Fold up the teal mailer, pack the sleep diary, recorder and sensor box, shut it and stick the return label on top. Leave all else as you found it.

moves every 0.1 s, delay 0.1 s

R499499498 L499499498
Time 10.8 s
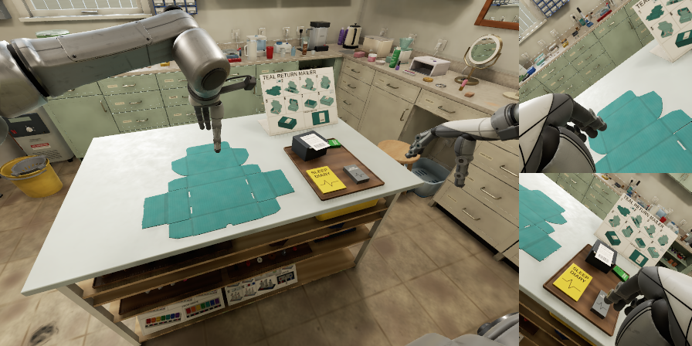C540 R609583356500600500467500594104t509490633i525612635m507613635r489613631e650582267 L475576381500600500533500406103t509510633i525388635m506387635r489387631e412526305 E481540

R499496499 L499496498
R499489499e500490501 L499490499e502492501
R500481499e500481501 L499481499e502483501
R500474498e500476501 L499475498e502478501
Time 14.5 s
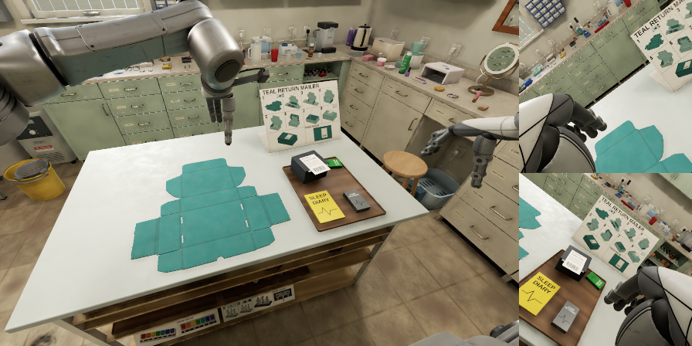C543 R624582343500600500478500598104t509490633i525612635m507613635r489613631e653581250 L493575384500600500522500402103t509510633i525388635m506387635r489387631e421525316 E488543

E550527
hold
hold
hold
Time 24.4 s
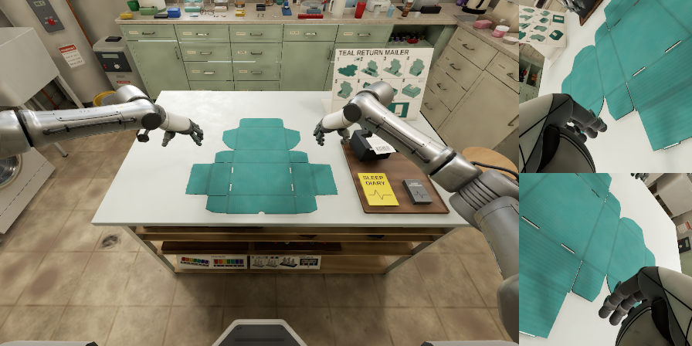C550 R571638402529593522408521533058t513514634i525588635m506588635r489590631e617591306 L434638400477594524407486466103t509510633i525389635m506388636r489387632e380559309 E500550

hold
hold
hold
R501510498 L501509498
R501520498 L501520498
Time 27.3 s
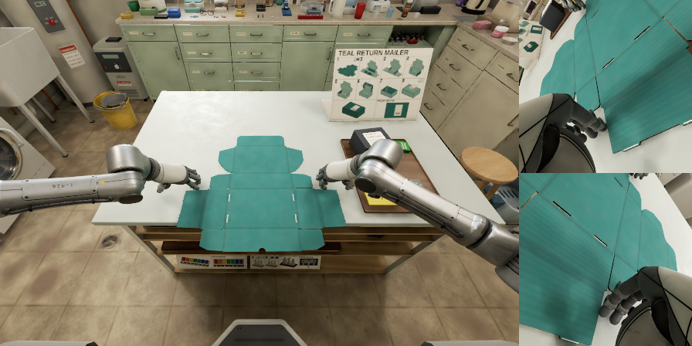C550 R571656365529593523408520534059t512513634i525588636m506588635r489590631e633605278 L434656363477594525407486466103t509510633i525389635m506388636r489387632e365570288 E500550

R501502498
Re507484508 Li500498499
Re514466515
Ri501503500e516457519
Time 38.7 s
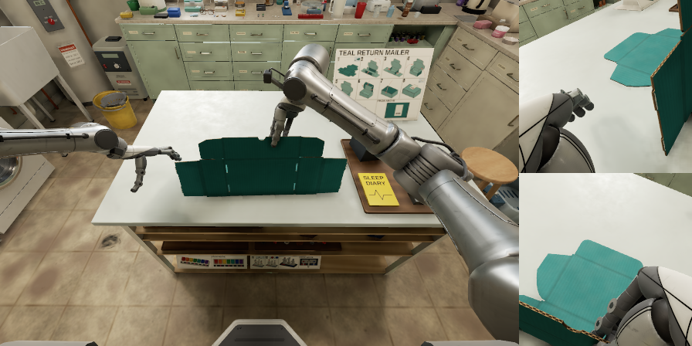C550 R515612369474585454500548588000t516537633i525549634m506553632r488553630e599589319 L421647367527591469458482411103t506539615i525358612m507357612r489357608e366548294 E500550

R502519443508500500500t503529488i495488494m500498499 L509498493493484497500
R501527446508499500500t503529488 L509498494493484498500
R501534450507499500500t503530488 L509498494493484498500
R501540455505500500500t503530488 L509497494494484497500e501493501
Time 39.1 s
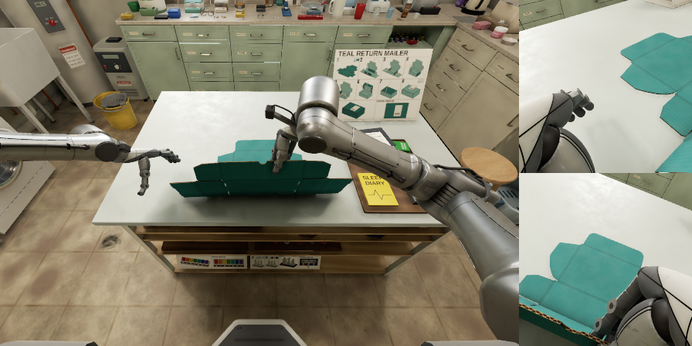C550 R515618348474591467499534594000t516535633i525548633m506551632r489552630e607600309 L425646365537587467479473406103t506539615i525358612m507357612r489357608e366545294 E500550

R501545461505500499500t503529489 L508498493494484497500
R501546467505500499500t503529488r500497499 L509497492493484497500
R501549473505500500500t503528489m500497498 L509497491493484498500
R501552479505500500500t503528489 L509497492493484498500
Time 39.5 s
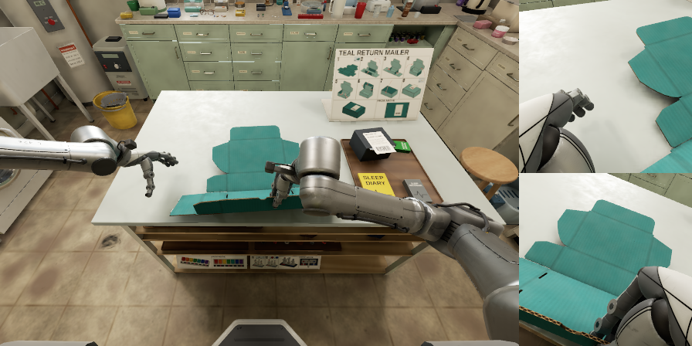C550 R515636333474593474499526596000t516536633i525549634m506553632r488554631e610613294 L429645362548582469500465407103t506539615i525358612m507357612r489357608e365543292 E500550

R501541487504502500500t503528489 L510499501495491498500
R498520494502506500500t503528489r501496498 L513501516498501499500
R497506500500508500500t503528489e491506500 L518502526500508499500
R496501502499508499500t503528489e489504504 L522501526500510500500
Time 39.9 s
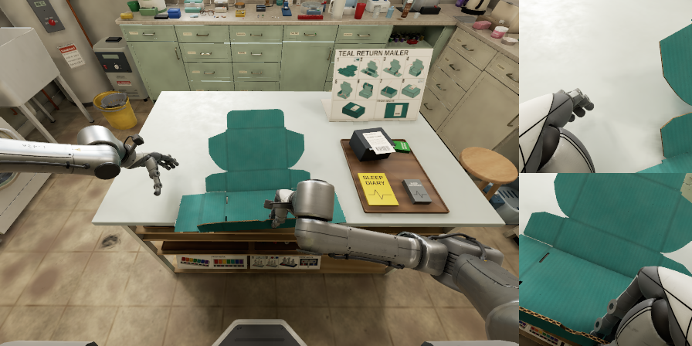C550 R514649329473594481504521598000t516536633i525549634m507553632r489555631e609620287 L433645366552579468506459409103t506539615i525358612m507357612r489357608e369545299 E500550

R496500502499508499500t503528489e488505503 L526501521500509501500
R496500500500508500500t503528489e487506502 L529500517501508501500
R496500500500508500500t503528489 L530500513501507500500
R495500501499508500500t503528489m499496498 L531499511500507500500
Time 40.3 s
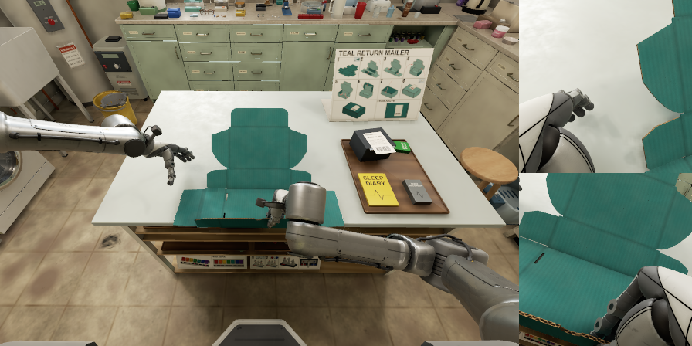C550 R513649329471594484515521597000t516536633i525548634m507553632r489555631e604622287 L444646374548579462494459409103t506539615i525358612m507357612r489357608e378548308 E500550

R495500502499509500500t503528489 L532501508500506501500e523505521
R495500502499509500500t503528489 L534501506501506500500
R497500500500506500500t503528489 L526500503501504500500
R499500499t503528489 L512499500
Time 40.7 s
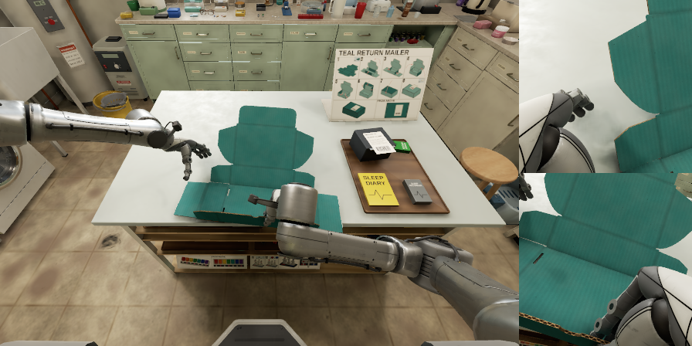C550 R510649331469594487526522594000t516536634i525548634m506553633r489556631e599625287 L457646378544579457486459410103t506539615i525358612m507357612r489357608e386550315 E500550

Rt503528489
Rt503528489 L500499499
Rt503528489
R500499498501503499500t503528489 L500500499
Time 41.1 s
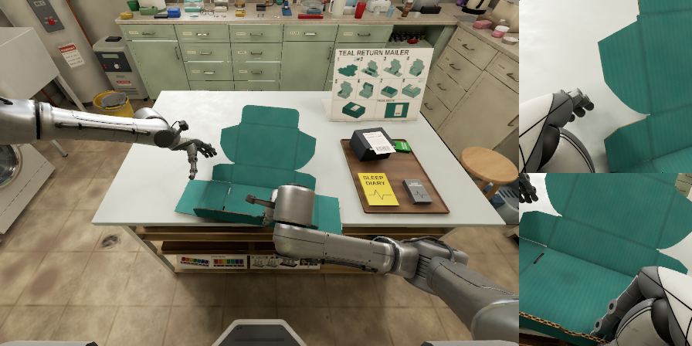C550 R510649331469594488527521594000t516536634i525548634m506553633r489555631e599625288 L458646378544579457486459410103t506539615i525358612m507357612r489357608e386550315 E500550

R500498495505506498500t503528489 L498499500
R498498494506508498500t503528489 L497499500
R496499496503508498500t503528489 L497499500
R495500498500508499500t503528489 L497499501
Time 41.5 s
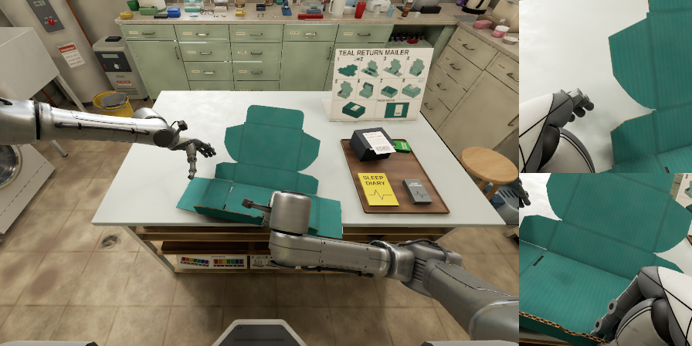C550 R509649330471596496535514593000t516536634i525548634m506553633r489556631e595627287 L457647378544579457486459410103t506539615i525358612m507357612r489357608e386550315 E500550

R494500499499509500500t503528489 L496499501
R496500499499507500500t503528489r499494497
Rt503528489 L500499499
Rt503528489 L501499499
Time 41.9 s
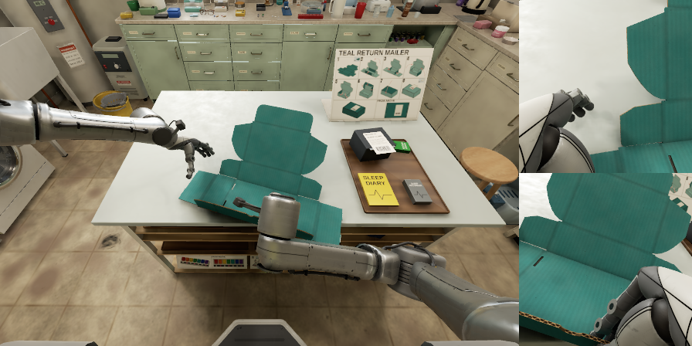C550 R507649330471596499544515589000t516536634i525548634m506553633r489556631e590629286 L456647379544579457486459410103t506539615i525358612m507357612r489357608e386550315 E500550

R501500499t503528489
Rt503528489
Rt503528489
Rt503528489 L501499499
Rt503528489 L502499499
Rt503527489
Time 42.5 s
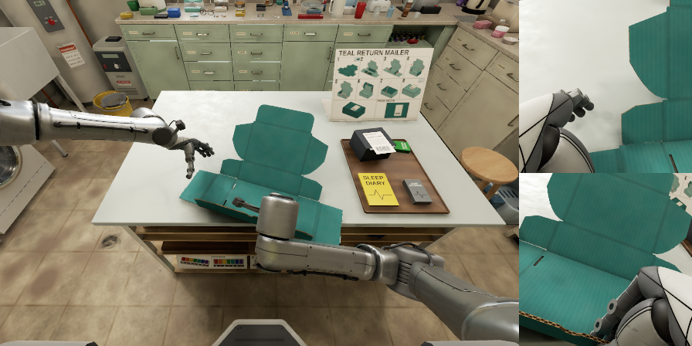C550 R507649330471596499544514589000t516536634i525548634m506553633r488556631e590629286 L456647379544579457486459410103t506539615i525358612m507357612r489357608e386551315 E500550

Rt503527489
Rt503527489
Rt503527489
R501500499500501500500t503527489 L505499498500501500500
R500502498501502499500t503527489r501493497 L521500493500502500500
R500504498502503499500t503527489 L537502488501502500500
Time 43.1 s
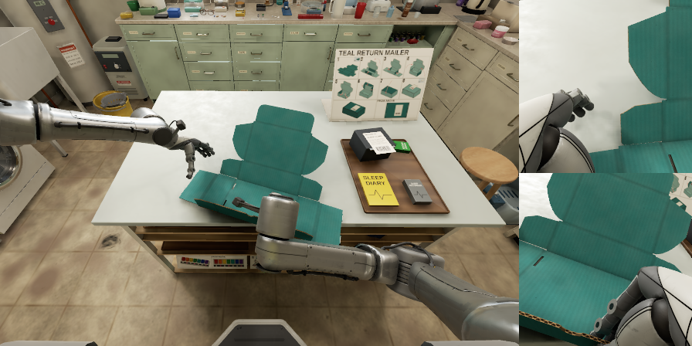C550 R507649330471596500544514588000t516536634i525548634m506553633r488556631e590630286 L457647379544579457485459410103t506539615i525358612m507357612r489357608e387551316 E500550

R501504498502503499500t503527489 L544502486501503501500e519501514
R501504498502503499500t503527489e499500500 L544502483501503500500e519501513
R501503499502502499500t503527489 L537501476501503500500
R501501500502501498500t503527489 L526502469501502500500
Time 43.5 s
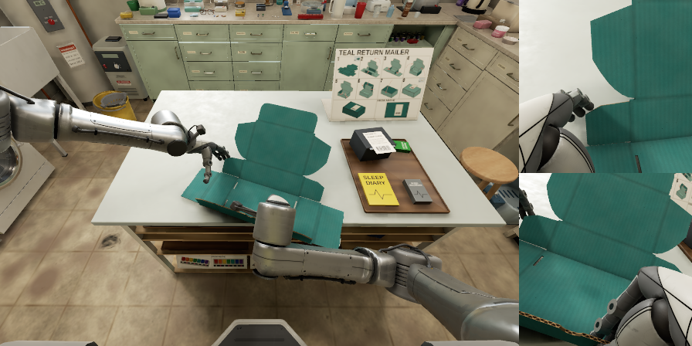C550 R507651329473596504548510587000t516536634i525548634m506553633r489556631e589630285 L475648373542580456481460410103t506539615i525357612m507357612r489357608e393551320 E500550

R500501500502500498500t503528489i496490495 L513501471503501499500
R500500500502500499500t503528489 L502501476504500498500
R500500501502500499500t503527489 L497500480504500498500
Rt503527489i498488494 L497500483504500498500
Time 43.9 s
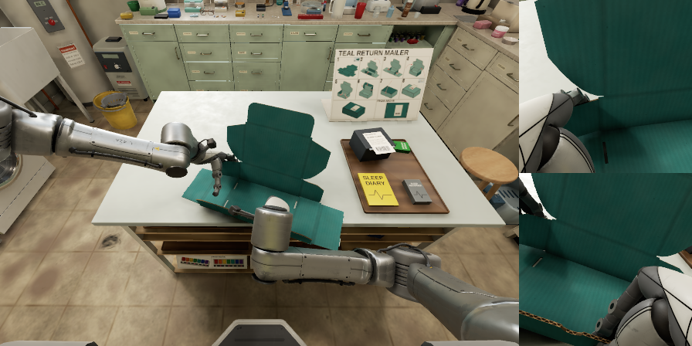C550 R507652330475596507548506588000t516536634i522549634m506553632r489555631e589630286 L479648363542582460480465409103t506539615i525357611m507357612r489356608e387556315 E500550

Rt503527489 L498503488506501498500i500502501
Rt503527489 L499506494508501498500
Rt503527489i498489494 L500507497508500498500
R501500499t503527489 L501507497508500498500
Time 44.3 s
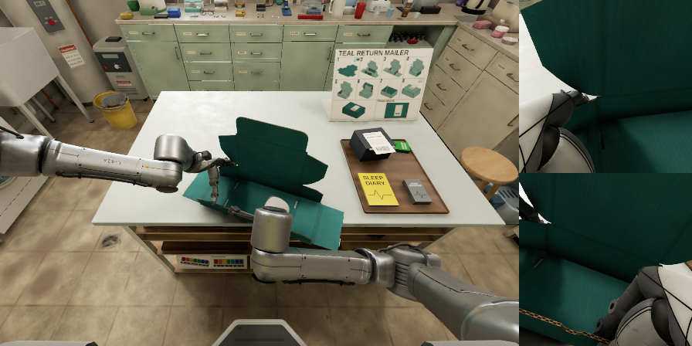C550 R507652330475596508548505588000t516536634i523549634m506553632r489555631e589630286 L478650359543584467479474406103t506539615i525358611m507357612r489357608e381564309 E500550

Rt503527489
Rt503527489i499488494 Li501501501
Rt502527489 L502504500502500499500
Rt502527489
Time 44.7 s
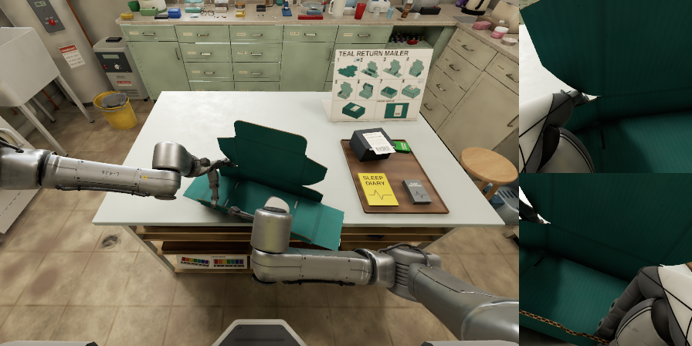C550 R507652330475597508548505588000t516536634i523549633m506553632r489555631e589630286 L478651359544585470478478405103t506540614i524358611m507357612r489357608e381566309 E500550

Rt502527489i497490495r500493496 L501503499i501501501
Rt501519494i498493497m500497499r500495498
Rt500506498i498498499m500499499r500499499
Rt500499500i498501500m500501500r500501500
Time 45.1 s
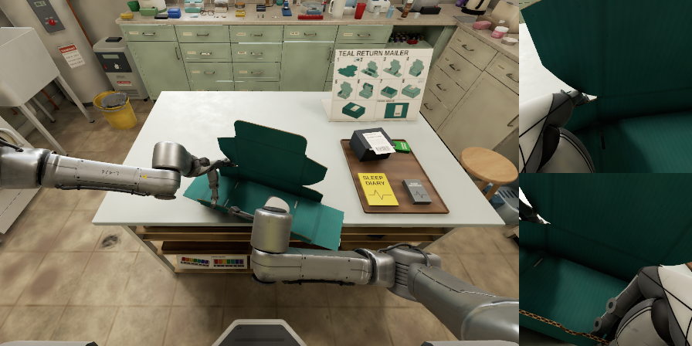C550 R507652330475597508548505588000t516535634i526548634m506553633r489555631e589630286 L478651359544584470478478405103t506540614i525358612m507357612r489357608e381566309 E500550

Lt500499501i501501502
Ri500501500m500502500r500501500
Rt500501499i500502500r500502500
Rt500498499i500504500m500504500r500504500
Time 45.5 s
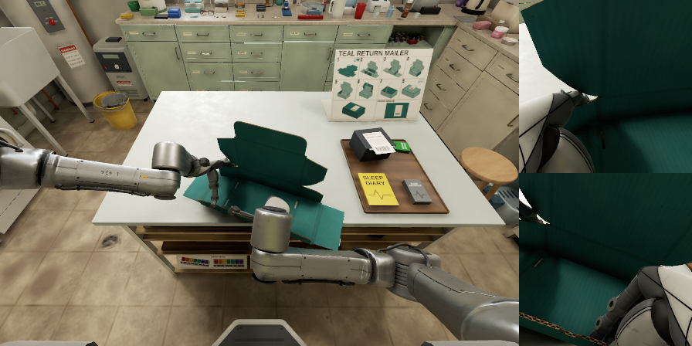C550 R507652330475597508548505588003t516533634i524550633m506554632r489556631e589630286 L478651359544584470478478405103t506540614i525357612m507357612r489357608e380566308 E500550

Rt499495500i501513502m500510502r500509500
Rt499491500i501516501m500514502r500509500
Rt498490500i500518501m500515502r500511500
Rt498491500i500517500m500514501r500511501 Li500502501
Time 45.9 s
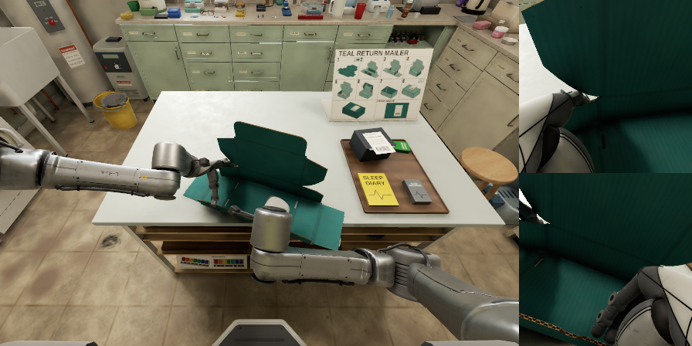C550 R507652330475597508548505588023t515526634i525563634m506566634r489566631e589630286 L478651359544584470478478405103t506540614i525357612m507357612r489357608e380566308 E500550

Rt499495500i500512501m500510501r500511501
Rt500499501r500508501
Rt500502500
Ri500501500r500502500
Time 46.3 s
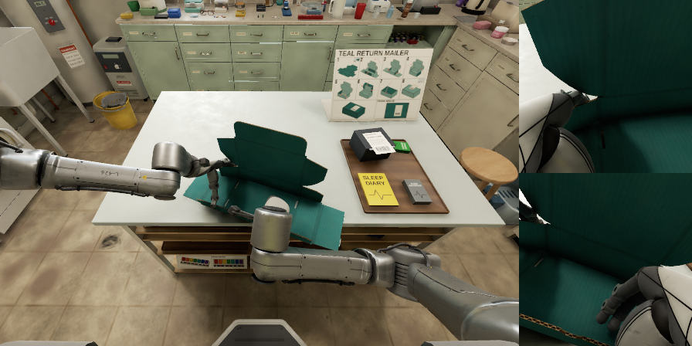C550 R507652330475597508548505588042t514520634i525578635m506578635r489578632e589630286 L478651359544584470478478405103t506540614i525358612m507357612r489357608e380566308 E500550

Rt500502500
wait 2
Lt500498502
L501505500m500501501
L501506500
L502506502
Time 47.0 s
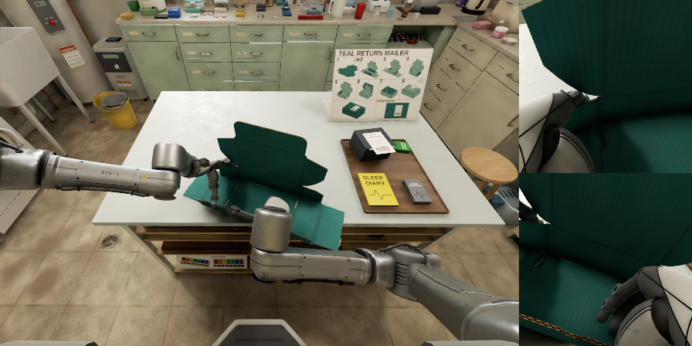C550 R507652330475597508548505588040t514522634i525579635m506579635r489579632e589630286 L478651359544585470477478405103t506540614i526357612m507357612r489357608e380567308 E500550

L503506504i499502501
L504507505
L503507506
L503507507i499501501m500500499
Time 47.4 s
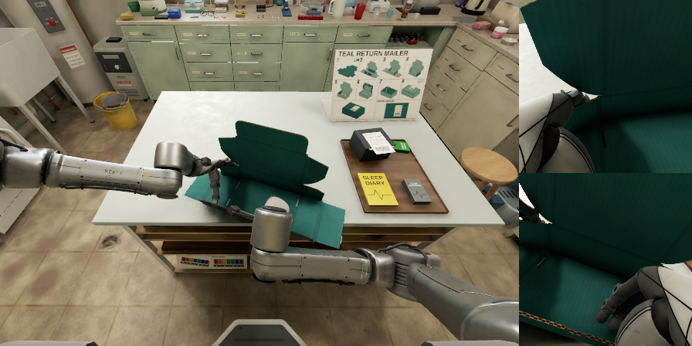C550 R507652331475597508548505588040t514522634i525579635m506579635r489579632e589630287 L479652361544584470478478405103t506540614i525358611m507357612r489357608e382567310 E500550

L503506506
hold
hold
hold
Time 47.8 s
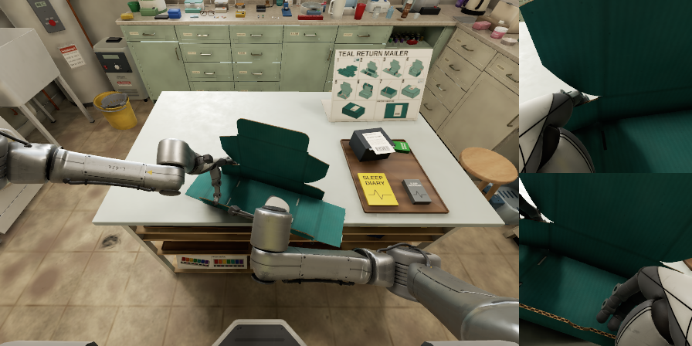C550 R507652331475597508548505588040t514522634i525579635m506579635r489579632e589630287 L480652362544584469478476405103t506540614i525359612m507357612r489357608e383566312 E500550

Lt500497503m500500501
hold
L501507502i500499500
L502507504
L503506506t500496503
L503507508
L503507507i500501500
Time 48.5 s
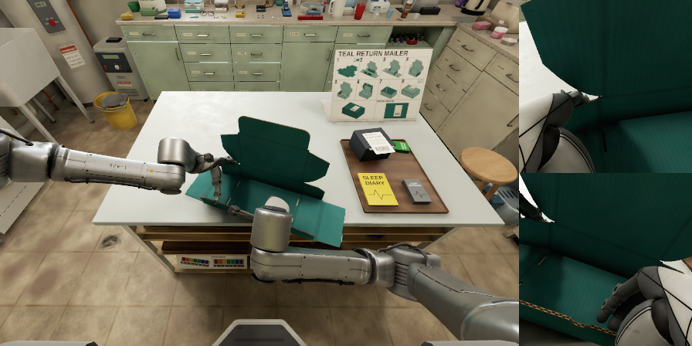C550 R507652331475597508548505588040t514522634i525579635m506579635r489579632e589630287 L480651364544584469478476405103t506540614i525357612m507357613r489357608e384565313 E500550

L503507507
L503507507
Lt500496504
hold
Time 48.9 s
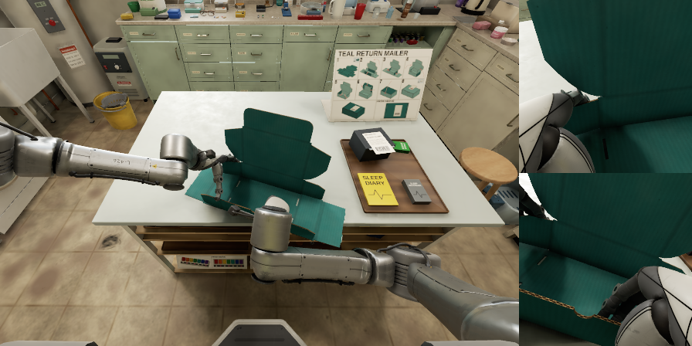C550 R507652331475597508548505588040t514522634i525579635m506579635r489579632e589630287 L481651366543584468478476406103t506540614i525358612m507357613r489357608e386564314 E500550

hold
Lt500496504i500499500
Lt500495504
L501506500
hold
L500507499i500501500r500501500
L499507498
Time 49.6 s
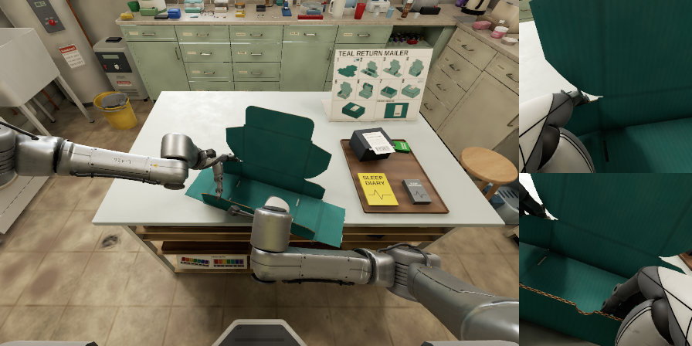C550 R507652330475597508548505588040t514522634i525579635m506579635r489579632e589630287 L481651366543584468478476405103t506540614i525357612m507357613r489357608e386564314 E500550

L499506497
Lr500499500
hold
hold
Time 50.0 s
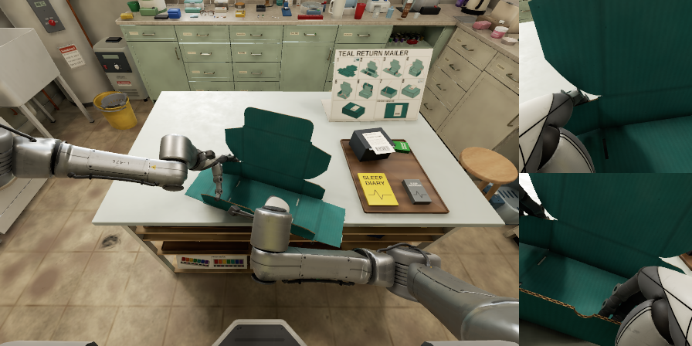C550 R507652330475597508548505588040t514522634i525579635m506579635r489579632e589630287 L481651365544584469478476405103t506540614i525357611m507357613r489357608e385564313 E500550

R520498494504498498500 Li501501501
R540497487508495496500e545491487 Lt500495505
R550497484511494496500e557485482 Li500501501
R550497484511494496500e557481479 L501507500
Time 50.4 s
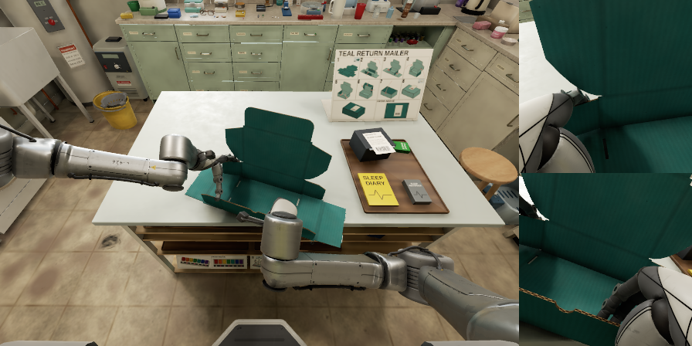C550 R518651327478597514544497590040t514522634i525579635m506579635r489579632e604627282 L481651365544584469478476405103t506540614i526358612m507357613r489356608e385564313 E500550

R549498484511494495500e556477476 Lt500494505
R547498488509495495500e553474476
R536498506504497498500e540473490
R522499525497499501500e525475506
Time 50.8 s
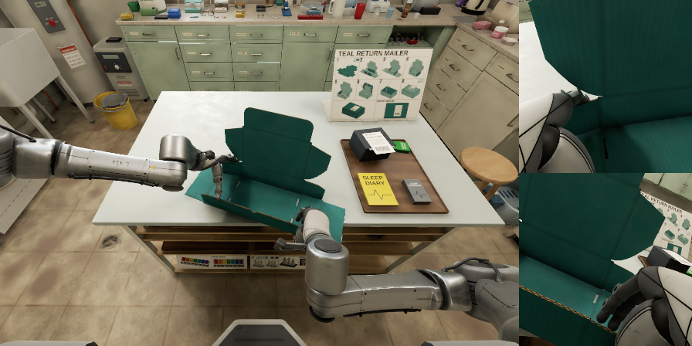C550 R537650323483595526536481591040t514522634i525579635m506579635r489579632e624617274 L480651365544584469478476405103t506540614i525358612m507357613r489356608e385565313 E500550

R507499537492500502500e507480521
R496500539489500501500t500501500e495486530
R485501536486500501500e482492536
R475502530483500502500t500503500e473496538
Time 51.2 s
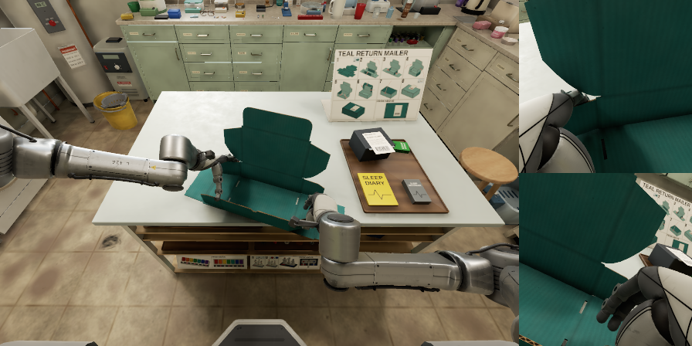C550 R539650337481597514536494593042t514521634i525579635m506579635r489579632e623610285 L480651365544584469478476405103t506540614i525358612m507357613r489356608e385564313 E500550

R468503519481500503500e468499536
R465504508480500504500t501503500e468501531
R468505496479500506500
R474506489480500507500 Li500501501
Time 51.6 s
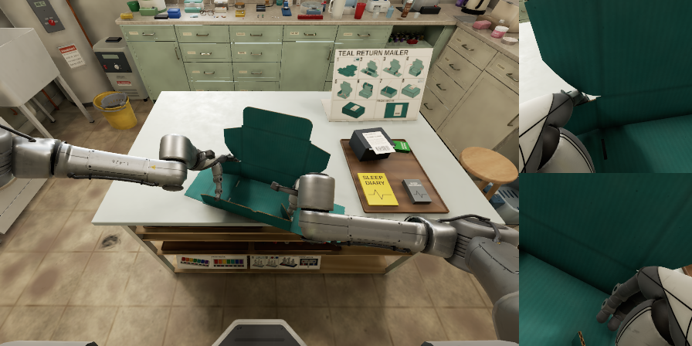C550 R526652343475596486535522591039t514524634i525579635m506579635r489579632e611610297 L480651365544584469478476405103t506540614i525358612m507357613r489356608e385564313 E500550

R485504491487500505500
R497500497497500501500 Lt501493506
R513495506512500495500t500498500
R528491509525500491500
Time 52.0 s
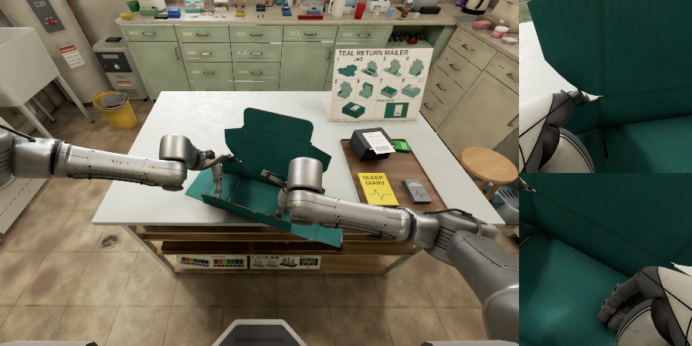C550 R521653340471592474534535587037t514525634i525579635m506579635r489579632e609611298 L480651365544584469478476405103t506540614i525358612m507357613r489356608e385564313 E500550

R543492498527501495500t500498500e539494470
R552495484522501501500t500498500e554491452
R554498482511501507500e558482447
R551501487500501511500e555471453
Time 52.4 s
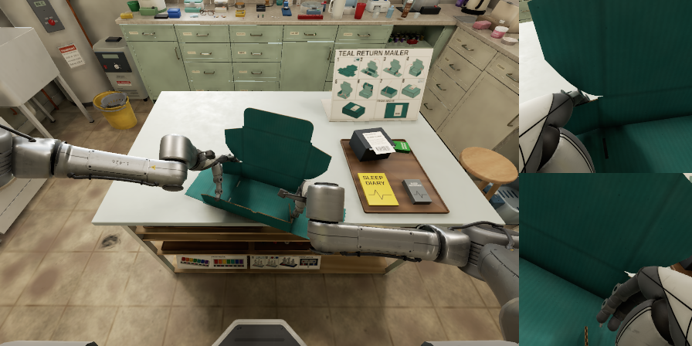C550 R539650339475597506536503593040t514523634i525579635m506579635r489579632e629607281 L480651365543584469478476405103t506540614i525358612m507357613r489356608e385564313 E500550

R549502494494502512500e550462459
R548501499493502512500e543458464 L500508501i499500500
R541500513493502512500e531460478
R533501527493502512500e519467494
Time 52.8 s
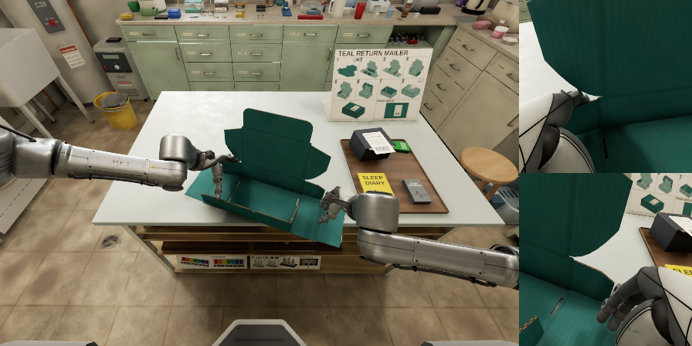C550 R558651338459591500537516592040t514522634i525579635m506579635r489579632e646591268 L480651365544584469478476405103t506540614i525358612m507357613r489356608e385564313 E500550

R525500539494502512500e508475508
R518499542495501512500 Lt501492506
R510499528497501507500 Lr500501500
R503499511499501502500
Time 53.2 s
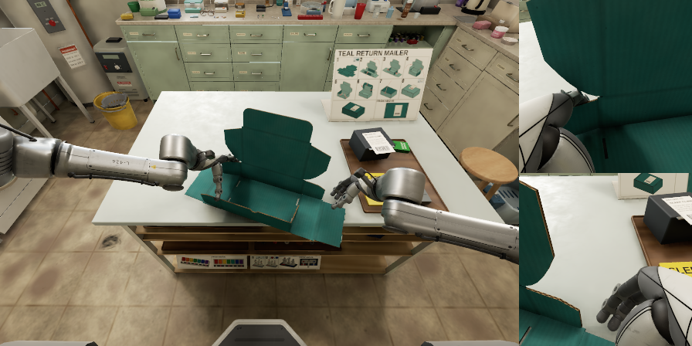C550 R566651352444583493534531589040t514522634i525579635m506579635r489579632e648583271 L480651365543584468478476405103t506540614i524358612m507357613r489356608e385564313 E500550

Lt501492507
L500506499
R500500499500500500500 L500507500i500500501
Li501500501
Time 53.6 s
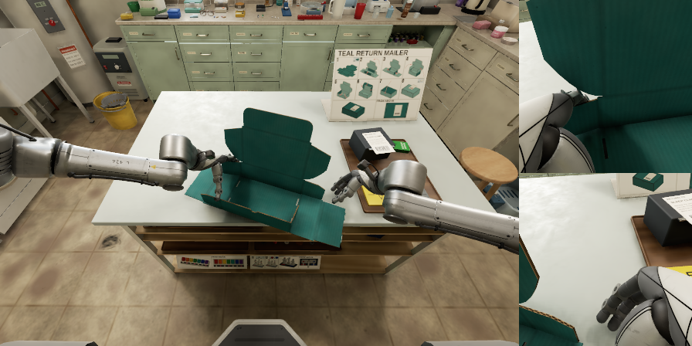C550 R567650353444582493534531589040t514522634i525579635m506579635r489579632e648583271 L480651365543584469478476405103t506540614i524357612m507357613r489357608e385564313 E500550

hold
R498500501 L500507500
R488499504
R477499507
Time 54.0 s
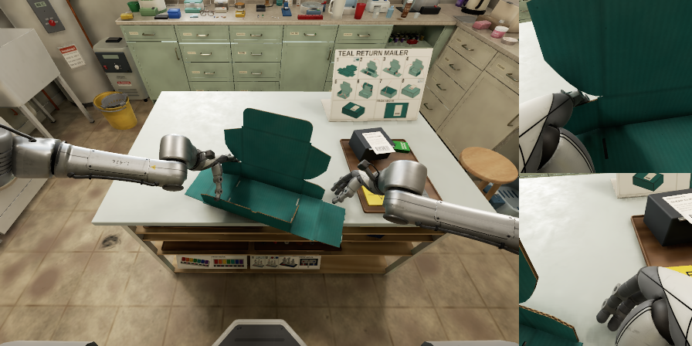C550 R566651354443582493534531589040t514522634i525579635m506579635r489579632e647584273 L480651365543584469478476405103t506540614i525357612m507357613r489357608e385564313 E500550

R470499509 Li500502501
R471499506501499499500 Lt501491507i500502500
R476499488503499498500
R480499470507500497500e497517488
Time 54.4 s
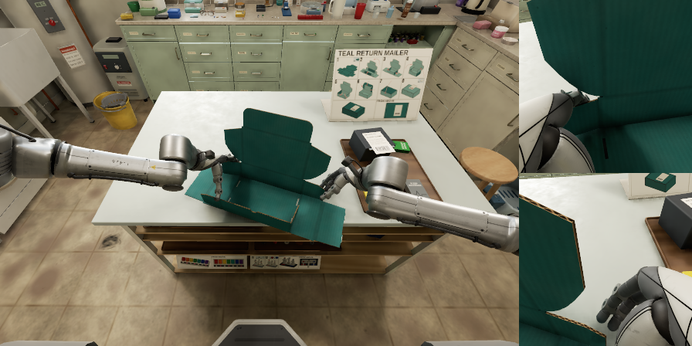C550 R555650356444583493534530589040t514522634i525579635m506579635r489579632e642591277 L480651365544584469478476405103t506540614i525358612m507357613r489357608e385564313 E500550

R480501467512500493500e493526485
R476502474515499489500t500501500r500499500
R472503483516498485500t500505500i500497500m500499500r500495500 Li500499500
R471503491516499481500t501511498i500493499m500497499 Lr500499500
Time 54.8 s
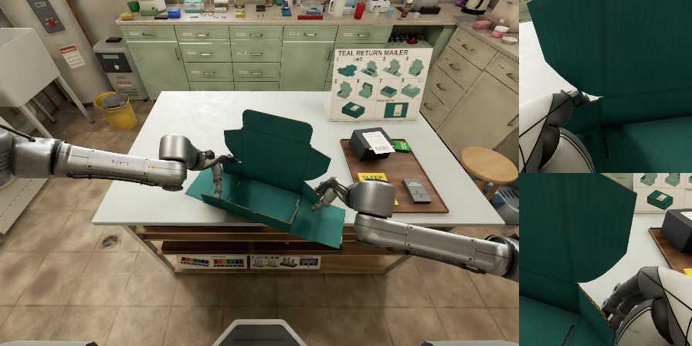C550 R547650345455589508536510593040t514523634i525580635m506579635r489579632e636603274 L480651365543584469478476405103t506540614i525359612m507357613r489357608e384564313 E500550

R471503498515500479500t501519496i499489498m500495499r500496500 L500508501
R471503504514501479500t501520494i499487497m500493498r500497500e454529527
R473503511514502480500t501521493i499486496m500492498e454522529 Lr500501500
R475503518516503482500t501517493i499488497m500492498r500496500e456517527 Lt501491508r500501501
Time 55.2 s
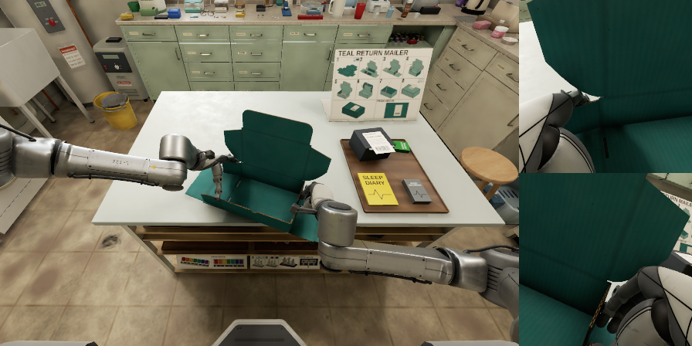C550 R536652346482594528535479591011t518543630i524567633m506572634r489573632e618616283 L480651365543584468478476405103t506540614i525358612m507357613r489356608e385564314 E500550

R481504526519502485500t500511496i500492498m500494499r500496500e464512522
R486504530520501489500t499508498i500493499m500495500e473506517
R493503521513500494500t499508497i499492498m500495500r500498500 Lt501490508
R498499506504498498500t499507497i499492498
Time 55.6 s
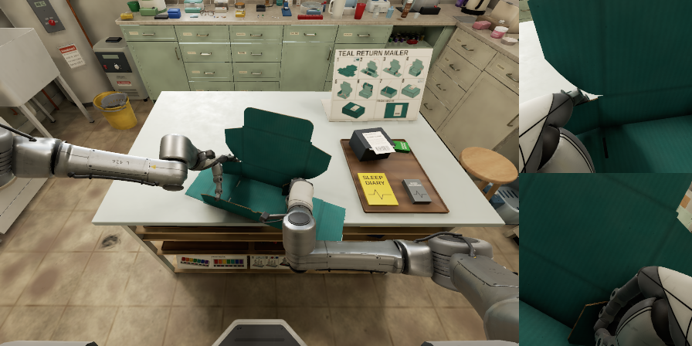C550 R530653357501585552531450581000t519552628i524562633m506563632r489569632e607619290 L480651365543584469478476405103t506540614i525357611m507357613r489357609e385564313 E500550

R503485485493491499500t498499500i499498499m500503501r500502500 L500507500
R505470470484484498500t496483505i501509502m500510503r500507500e534475502 Li500502501
R506461462480480498500t495474506i501516502m500516503r500510500e539465505
R505463463481480498500t495475505i501516502m500513502r500508500e535463507
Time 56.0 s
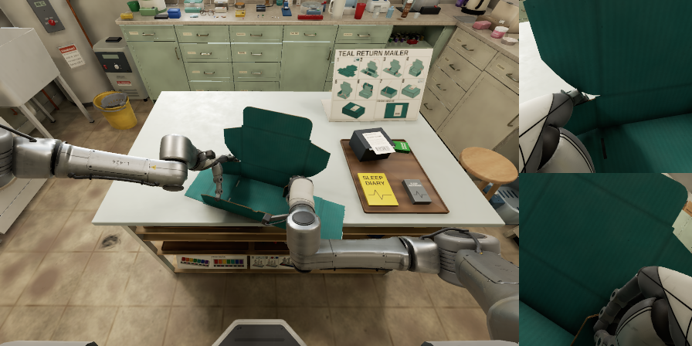C550 R531645350496591541517460590008t518543631i524566634m506568634r489573632e617611291 L480651365544584469478476405103t506540614i525357611m507357613r489357609e385565313 E500550

R503476476487486499500 Li500501501
R501490490
hold
hold
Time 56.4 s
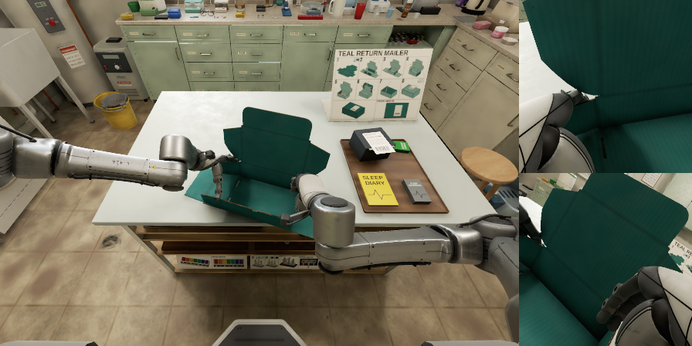C550 R532637341492596526501474597039t514523634i525579635m506578635r489579632e623604292 L480651365544584469478476405103t506540614i524358611m507357613r489357609e385564313 E500550

hold
Li501501501
R503500500500501501500t500501500i500499500m500499500r500499500 Li501501502
R518499503497505506500
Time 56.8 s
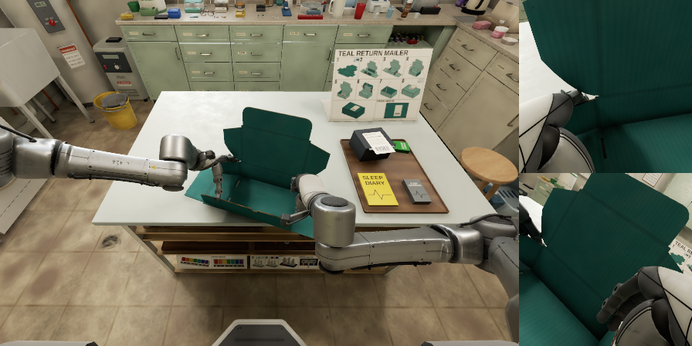C550 R532637341492596526502474597040t514523634i525579635m506578635r489579632e623604292 L480651365544584469478476405103t506540614i525357611m507357613r489357609e385565313 E500550

R533500506494510512500
R536509507493512515500e532488470 Lt501489508
R529521507494513515500e523495471
R516531505494513515500
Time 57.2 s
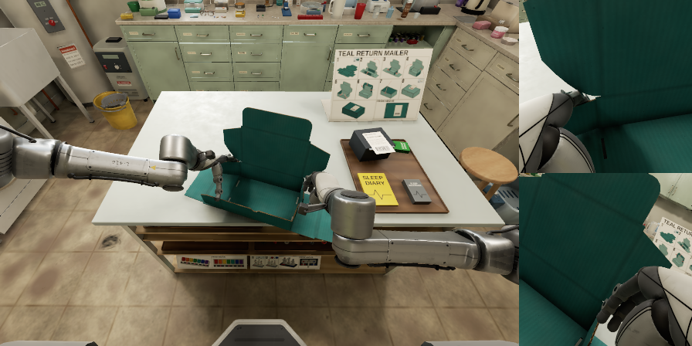C550 R543640343479596520518484597038t514524634i525578635m506578635r489578632e634600281 L480651365544584469479476405103t506540614i525357612m507357613r489357609e384564313 E500550

R503536503494512513500t500501500i500499500m500499500r500499500 Li500502501
R485525502500508503500t500503500 Lt501489509
R472510504507504491500t501508498i500496499m500498499r500496500e463530519
R466503508512502484500t500502500i500498500m500497500e454528529
